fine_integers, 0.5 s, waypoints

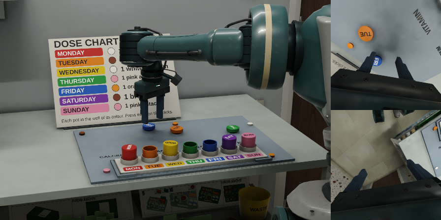R 396 -129 239, 0 0 -100, 0 100 0, 110. L 480 498 67, 0 0 -100, -79 61 0, 55. Base. Camera -1117 333 641, 94 7 -32, 8 -100 1
39583,-12919,23888,1,31410,-8,11000,47985,49805,6701,13822,-28211,82,5519,0,0,0

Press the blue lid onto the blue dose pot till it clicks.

39595,-12931,23876,-3,31418,-3,11000,52533,51456,4824,13851,-28273,22,5519,9,2,7
